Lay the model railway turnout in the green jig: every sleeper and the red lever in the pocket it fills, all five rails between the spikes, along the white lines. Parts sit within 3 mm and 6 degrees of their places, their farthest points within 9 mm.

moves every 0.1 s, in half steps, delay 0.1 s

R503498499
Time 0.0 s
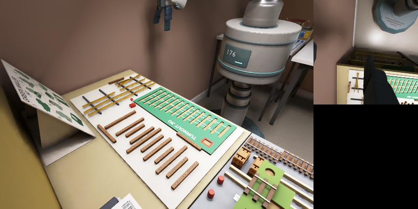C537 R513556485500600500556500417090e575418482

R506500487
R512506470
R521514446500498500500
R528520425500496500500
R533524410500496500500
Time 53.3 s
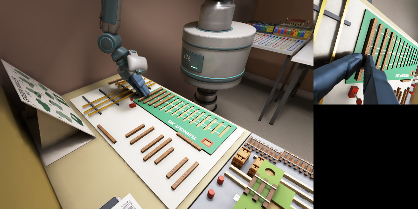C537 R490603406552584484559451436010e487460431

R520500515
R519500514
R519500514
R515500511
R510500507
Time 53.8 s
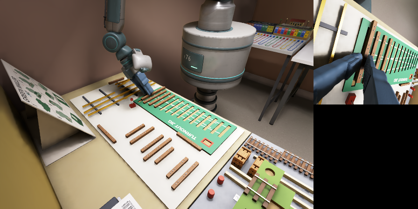C537 R494603409552584484559451436010e487458432

R505496504
R503490503
R504480501
R502476501
R502482501
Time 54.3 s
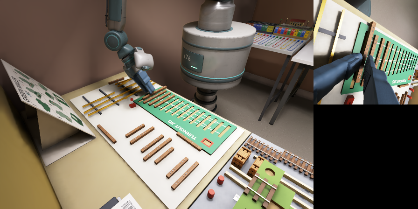C537 R495602410552584484559451436010e488456432

R502492501
hold
hold
R514494509498502506505
R528490519494504511500
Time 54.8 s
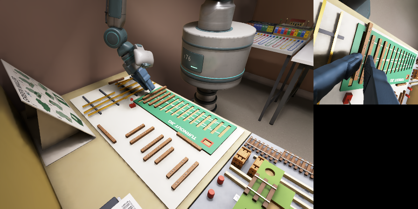C537 R495600410552584484559451436010e489455433

R543490530492508518500
R551494537489512522500
R553500540490512524500
R549504538491512522500
R540508532494508519500
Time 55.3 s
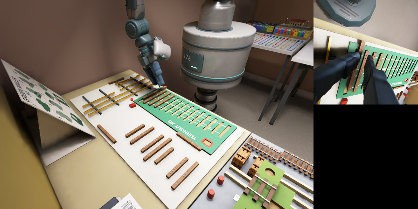C537 R507598419535590474562457435015e492446439

R530510524495506515500
R519508514497504510500
hold
hold
hold
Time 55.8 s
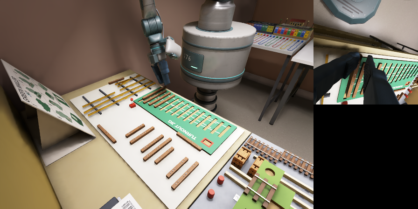C537 R513600424526592470563460433015e491446442

R503510499504500499500
R504522499
R504528499504500499500
R502526501
R502516501
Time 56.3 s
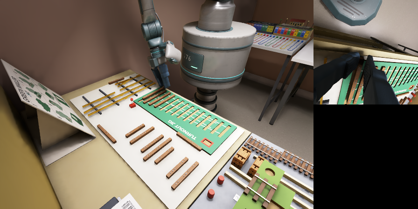C537 R513605424527592472563462432015e489450440

R500506500
hold
R503504499
R503504499498500499494
hold
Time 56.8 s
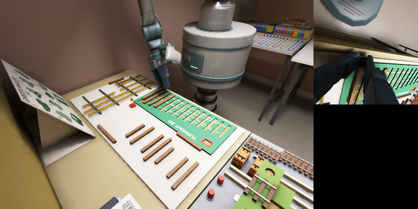C537 R513606424526593473563462432014e488452439

hold
hold
hold
hold
R503480499
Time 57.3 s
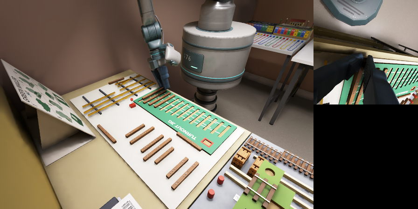C537 R513606424527592472563461432008e488452439

R501460498
R490454493502500501500
R481466486
R478492483502498501500
R481510488
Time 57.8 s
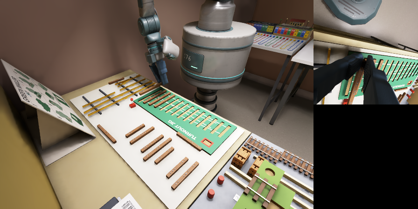C537 R510599422526593473563462432009e493444440

R489512494
hold
R502498501
hold
R503500499
R504512499503500499500
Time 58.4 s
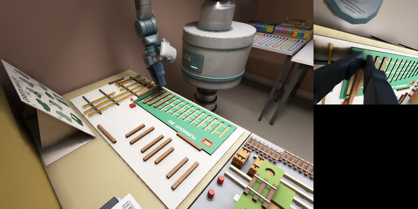C537 R507601420526593473563463432009e492446439

R506522502505500497500
R506522502
R504516501
R502508501
R499504502
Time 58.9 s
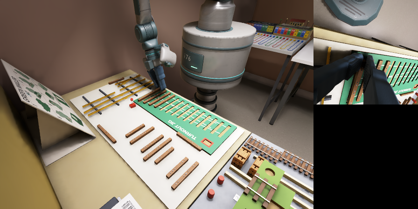C537 R508605420528593475563463431009e490450437

R499502502
R502502501
R503500499
R501498498
hold
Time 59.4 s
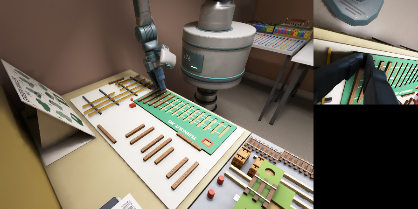C537 R508606421527593475563463431008e489451437

hold
hold
R500498500500502500504
hold
hold
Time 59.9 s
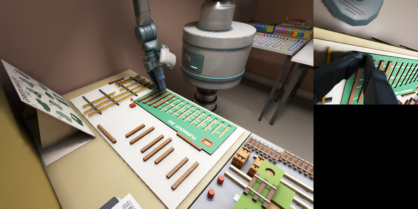C537 R508606420527593475562463431012e489451437

hold
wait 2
R502484501
R500470500500498500500
R488464505504498495500
R473466512510496488500
